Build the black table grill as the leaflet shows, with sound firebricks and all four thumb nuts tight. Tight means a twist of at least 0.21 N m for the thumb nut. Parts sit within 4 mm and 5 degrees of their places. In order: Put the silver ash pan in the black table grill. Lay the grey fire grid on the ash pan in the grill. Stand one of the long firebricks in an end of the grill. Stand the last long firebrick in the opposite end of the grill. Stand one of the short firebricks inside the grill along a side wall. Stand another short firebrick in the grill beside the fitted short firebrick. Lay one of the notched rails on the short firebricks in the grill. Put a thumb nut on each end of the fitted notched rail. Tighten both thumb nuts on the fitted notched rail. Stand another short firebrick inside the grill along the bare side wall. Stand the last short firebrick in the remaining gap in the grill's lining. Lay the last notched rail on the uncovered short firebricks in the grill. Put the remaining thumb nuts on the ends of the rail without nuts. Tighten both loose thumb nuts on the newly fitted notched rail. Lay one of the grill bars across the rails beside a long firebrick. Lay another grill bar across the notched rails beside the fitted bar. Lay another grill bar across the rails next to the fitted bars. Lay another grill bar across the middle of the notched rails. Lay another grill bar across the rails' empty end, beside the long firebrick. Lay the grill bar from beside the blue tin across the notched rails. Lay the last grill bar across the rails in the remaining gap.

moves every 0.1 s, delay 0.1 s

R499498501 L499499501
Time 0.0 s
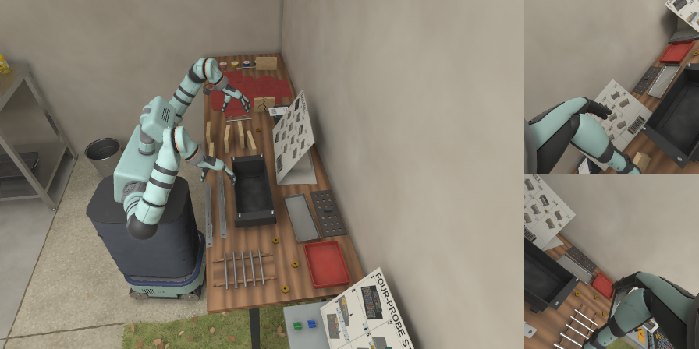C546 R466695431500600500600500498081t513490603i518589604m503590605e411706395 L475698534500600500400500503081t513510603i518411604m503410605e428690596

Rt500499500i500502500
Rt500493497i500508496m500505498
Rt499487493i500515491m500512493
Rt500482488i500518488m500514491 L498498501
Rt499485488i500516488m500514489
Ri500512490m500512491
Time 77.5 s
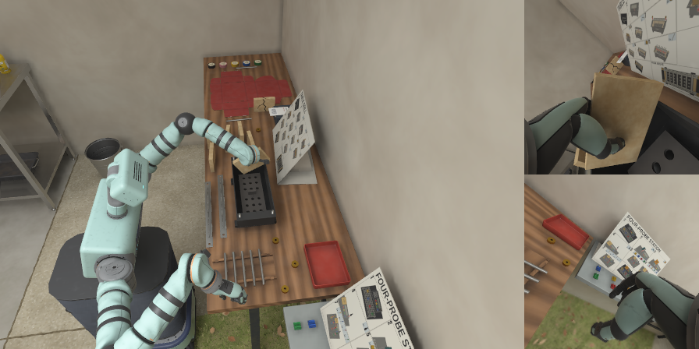C546 R481745354500600500598500478031t513509604i513569605m505537562e412724305 L486761522493598516512517402014t512474604i519448606m504447606e425703518

L500499500
L499499502
L499500503t504475490i498518492
L499502503t504476491i498517493m500511496
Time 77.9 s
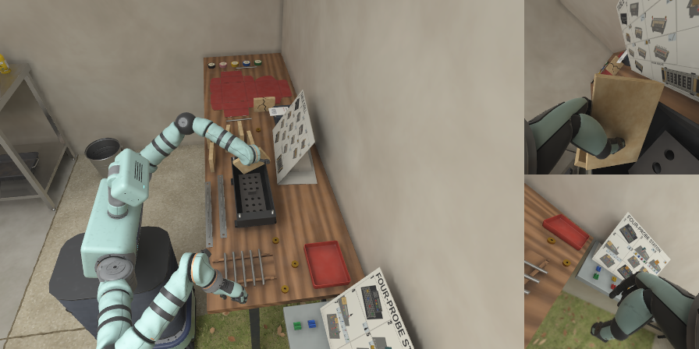C546 R482745354500600500598500478031t513509604i513569605m505537562e412724305 L487761522492598516512517402014t512474604i519448606m504447606e424703518

L499505502501500500500t503477492i498516494m500510496
L499507502t503479492i498515494
L499508502t503480493i498514495m500509496
Lt503481493i499514495
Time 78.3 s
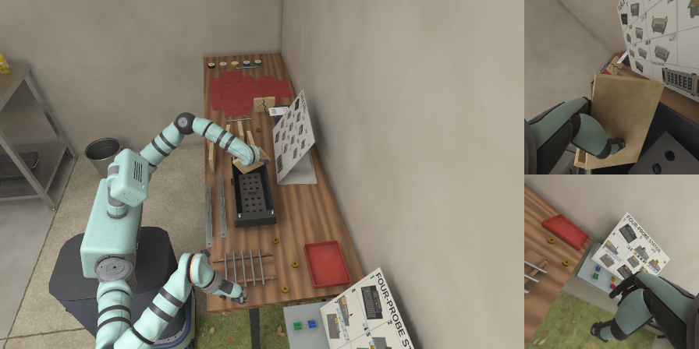C546 R481745353500600500598500478031t513509604i513569605m505537562e412723305 L486761522493598517512518402014t512474604i518448606m503447606e425703518

Lt503479492i499515494
Lt504477491i500517493m501510496
Lt504474489i499519492m501511495
L499509503t503479492i499515494m501509496
L499509502t501493498i499505498m500503499
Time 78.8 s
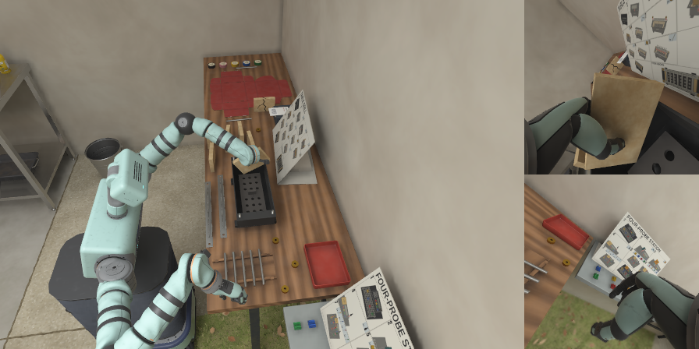C546 R481745354500600500598500478031t513509604i513569605m505537562e412724305 L486761522493598517512518402014t512474604i518448605m504447606e425703518

L499508500500500500500t500501500i500499500m499500500
L500509496502500498500t500502500i500499500m499499500
L500506492505501496500t500502500i500498500m499498500e504493483
L499503493509500498500t500502500i500498500m500497500e505489472
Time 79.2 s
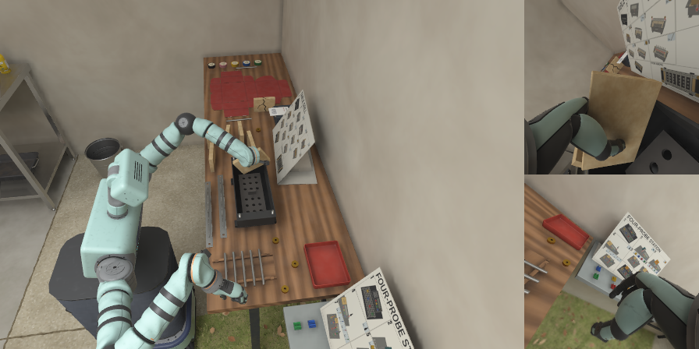C546 R481745354500600500598500478031t513509604i513569605m505537562e412724305 L487763522495598519512519403018t511476604i517446606m503446605e425703518

L499500496512499501500t500505501i500495500m500494500e508492468
L499498503510499501500t501504501i500495500e506497480
L498498509505499501500m500497500
L497499513
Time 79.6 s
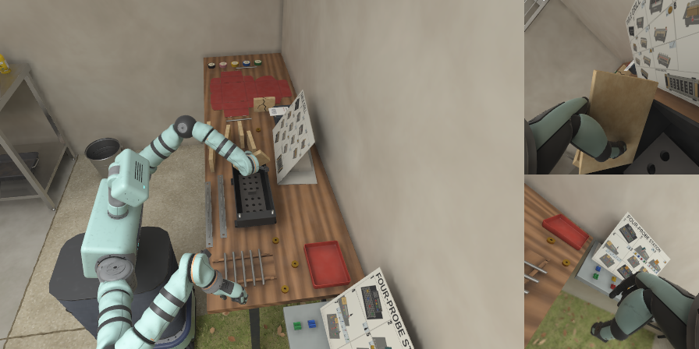C546 R482745353500600500598500478031t513509604i513569605m505537562e412724305 L487762520496594533513533406026t511480604i517441606m503440606e426699507

L496499513t501500500i501500500
L497499508
L499498503500500500500i501501500
L499493500497500499500t501497500
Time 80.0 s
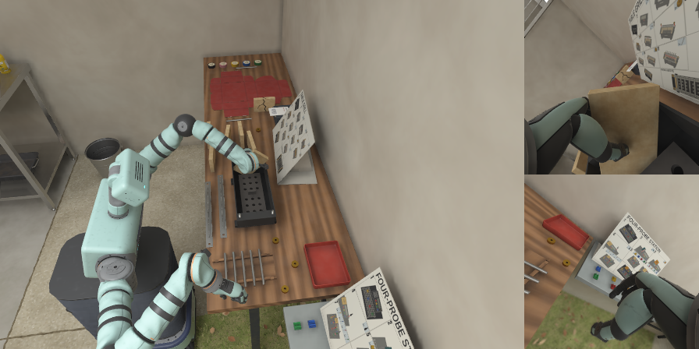C546 R481745354500600500598500478031t513509604i513569605m505537562e412724304 L486762525495594533513534407032t512483605i518439606m503440605e425699509

L499487499493500499500t502496500i500502500
L499481500488500499500
L498478501486500498500t500499500i499500500
L498485502491500499500
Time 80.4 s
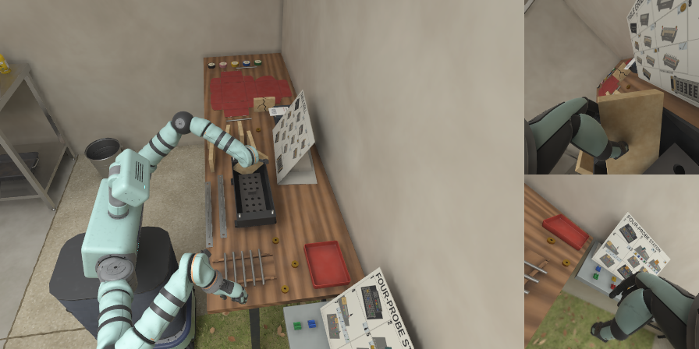C546 R482745354500600500598500478031t513509604i513569605m505537562e412724304 L487757524497597523513524404028t513480605i518441606m503440605e422697513

Lt499501500
hold
hold
hold
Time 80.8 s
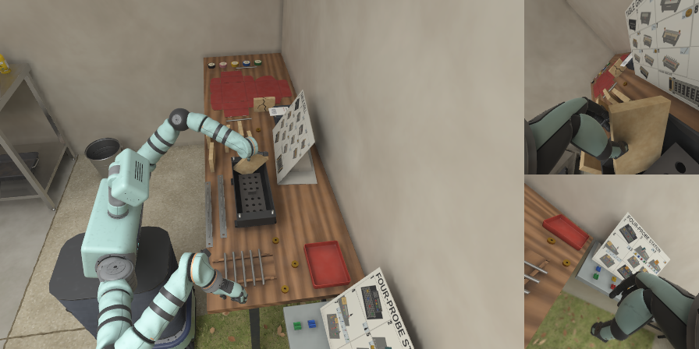C546 R482745354500600500598500478031t513509604i513569605m505537562e412724305 L486754524498599516513516402028t513481605i517440606m503440605e420696515

hold
hold
L498500501
hold
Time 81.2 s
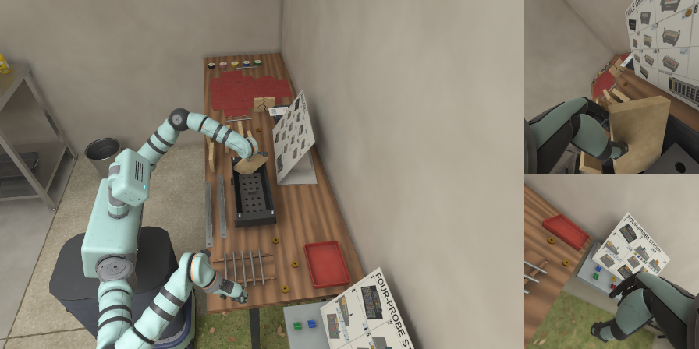C546 R481745354500600500598500478031t513509604i513569605m505537562e412724304 L486754524498599516513516402028t513481605i517440606m503440605e420696515

hold
hold
L496502500497500497500t500501500i500499500
L493505500495500494500
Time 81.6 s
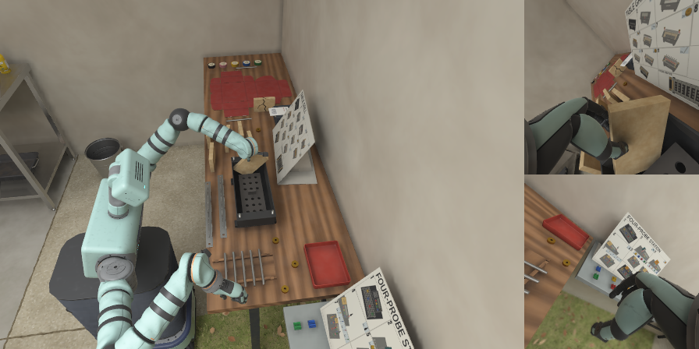C546 R482745354500600500598500478031t513509604i513569605m505537562e412724305 L486754524498599515513515402028t513481605i517440606m503440605e420696515

L492506501494500493500
L492506501494500493500
L492506500494499493500
L493506500494499493500
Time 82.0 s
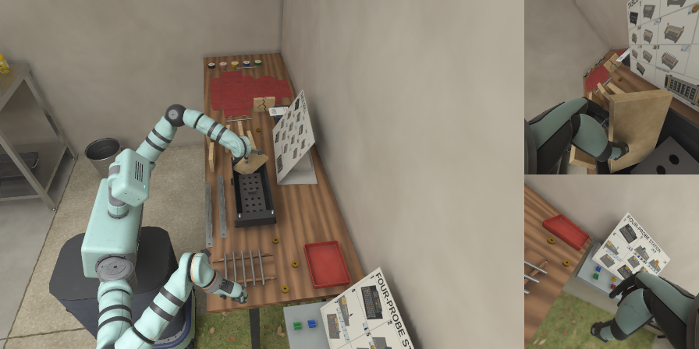C546 R481745354500600500598500478031t513509604i513569605m505537562e412724304 L484758524509599507515505401030t513482605i517439606m503440605e415696521

L495503500496500496500
hold
hold
Lt500496500i500504500m501503500
Lt500494500i500507500m501505500
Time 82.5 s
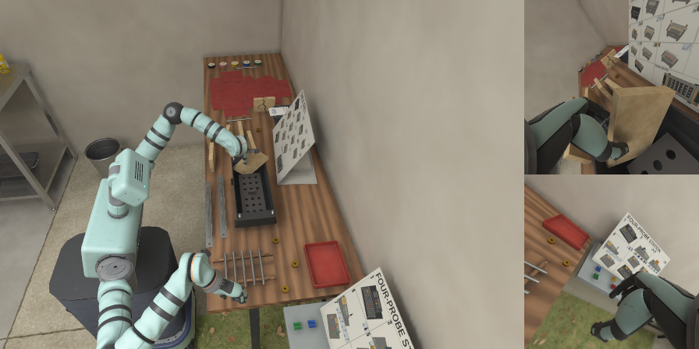C546 R482745354500600500598500478031t513509604i513569605m505537562e412724305 L482759523514599502515500401030t513482605i517439606m503440605e412696525

Lm500505500
Lt500495500i500507500m500506500
Lt500495500m500505500
Lt500499499i500503499m500501499
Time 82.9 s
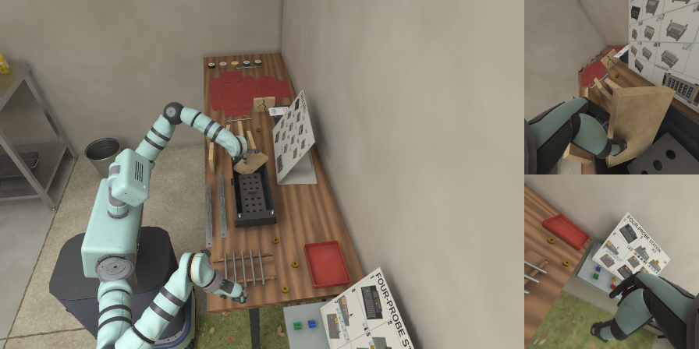C546 R482745354500600500598500478031t513509604i513569605m505537562e412724305 L482759523514599502515500401019t513477605i517446606m503445606e412696525

Lt502483494i500512495m500505497
Lt504470486i499520491m500509495
L499499500t505465482i499523489m500511495
Lt505462478i499526486m501513494
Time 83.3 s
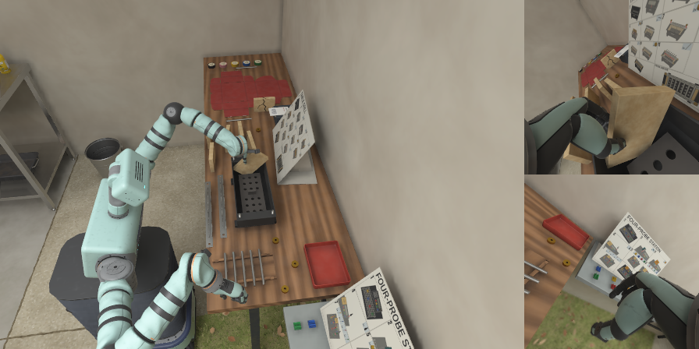C546 R482745354500600500598500478031t513509604i513569605m505537562e412724305 L482759523513599502515500401014t513474604i516448605m503447604e412696525

Lt506462477i501527485
Lt505463478i499527486
Lt505465481i499525488m500512495
Lt504469485i499523490m500511496
L501495501500500502500t503472486i499521491m500510496
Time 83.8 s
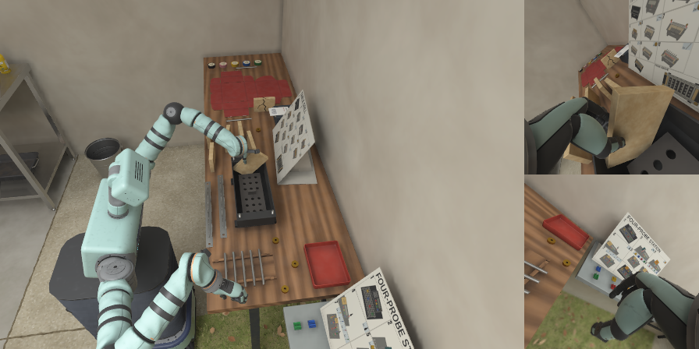C546 R481745354500600500598500478031t513509604i513569605m505537562e412724305 L482759523514599502515500401014t513473604i518448605m504447605e412696525

L503492501499500503500t503474489i500519492m500509497
L504490501499500504500t503477491i500517493m500508497
L504490501499500504500t503479492i499516494
L504488501500500504500t503480492i498515494m500507497
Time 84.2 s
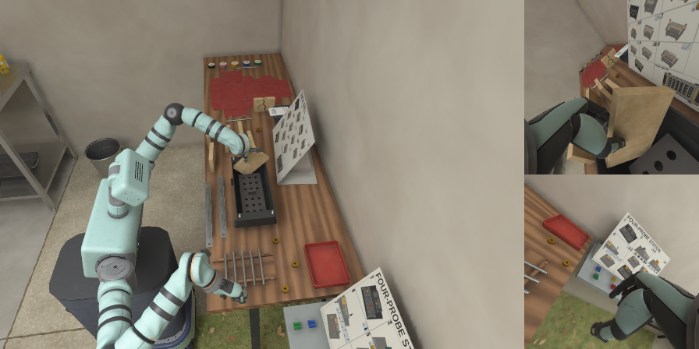C546 R481745354500600500598500478031t513509604i513569605m505537562e412724305 L483757524509600501515500401014t512474604i519448605m503446605e414696524

L504487501500500505500i499514495
L503486501499500505500t503479492i499515494
L502485501499500504500t503475490i500517493m501507497
L500484500500501503500t503473488i499519492m501508497e507503496
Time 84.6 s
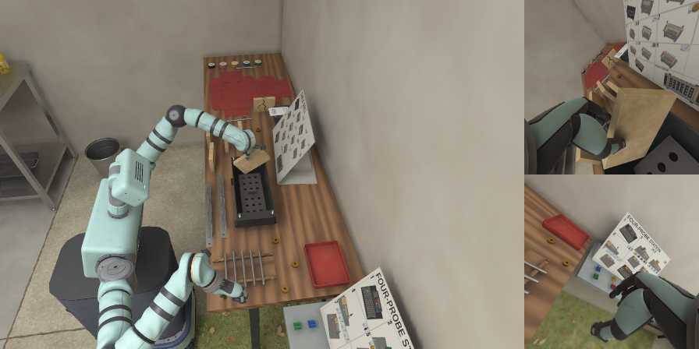C546 R482745354500600500598500478031t513509604i513569605m505537562e412724305 L485753524501600500516500401015t513474604i518448605m503447605e416696520

L499480499500501503500t503471487i499521491m501510496e506505499
L499479499499500503500
L499481499t504471487
L500482499500500501500m500508497
